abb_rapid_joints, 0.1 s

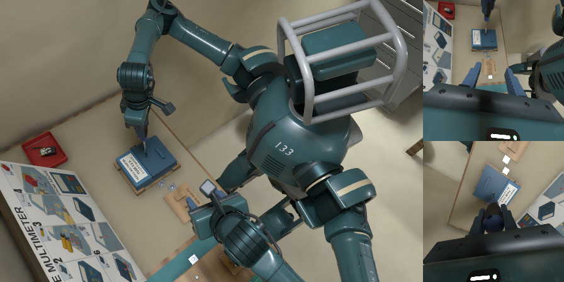R joints 111 48 -90 110 -70 100 -85, 405 -189 215, 0 1 -100, 52 85 1, 33. L joints 117 61 -88 121 -45 64 -28, 347 92 296, 1 -71 -71, -100 -1 0, 52. Torso joints 357. Base. Camera 496 311 970, -29 -44 -85, -91 41 10
T_ROB_R: MoveAbsJ [111.3,48.1,-89.6,109.7,-70.5,99.7,-85.1], vmax, fine, tool0;
T_ROB_R: g_MoveTo 33.0;
T_ROB_L: MoveAbsJ [117.0,60.5,-88.1,120.7,-45.0,64.0,-28.1], vmax, fine, tool0;
T_ROB_L: g_MoveTo 52.4;
Set_torso [356.9];
Set_base [0.0,0.0,0.0];

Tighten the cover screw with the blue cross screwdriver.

T_ROB_R: MoveAbsJ [109.9,48.1,-87.8,109.3,-70.8,101.1,-115.1], vmax, fine, tool0;
T_ROB_R: g_MoveTo 0.0;
T_ROB_L: MoveAbsJ [117.0,60.5,-88.0,120.6,-45.0,64.1,-28.0], vmax, fine, tool0;
Set_base [-0.1,0.0,0.0];
